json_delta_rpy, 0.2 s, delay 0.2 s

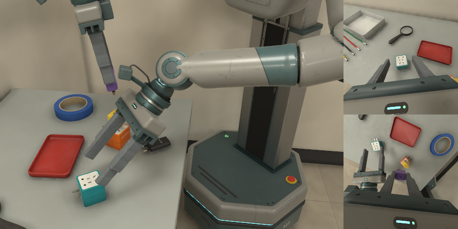R 712 117 215, -11 13 -99, -47 -88 -6, 39. L 822 238 84, 70 -15 -70, -21 -98 0, 80. Camera 1036 767 588, -51 -65 -56, -79 61 0

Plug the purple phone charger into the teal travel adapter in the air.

{"right": {"grip": 0.23}, "left": {"position": {"x": 5.5, "y": -0.2, "z": -21.6}}}
